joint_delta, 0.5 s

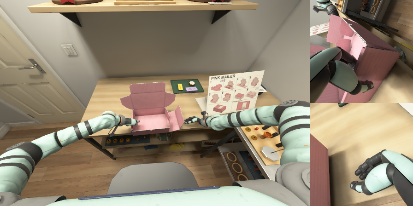R joints 59 61 -115 85 72 16 104, 432 -253 26, 3 88 -47, 75 -34 -57, 14, tips 13 26 105, 18 52 105, 4 52 105. L joints 33 47 -60 100 69 -40 -35, 423 118 54, 41 1 -91, -2 100 0, 22, tips 12 -20 104, 14 -55 105, 3 -56 105. Torso joints 399. Base. Head -4 49. Camera 75 -5 677, 64 -4 -77, -6 -100 0

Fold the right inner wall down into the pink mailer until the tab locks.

R497495497493483518498501t501500500i501500500m499503501 L499513507533492482530504t500500500i504496500m500497500 B500500500 E501500
